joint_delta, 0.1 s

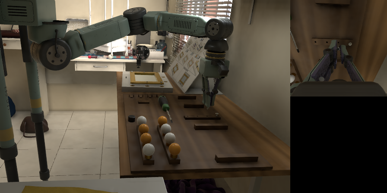R joints -36 108 93 87 72 88 35, 782 -84 76, 1 -1 -100, 100 9 1, 7. Torso joints 591. Base. Camera 492 -881 366, 7 94 -33, 100 -6 5

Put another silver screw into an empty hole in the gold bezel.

R470515481528489513403493 T499 B500500500
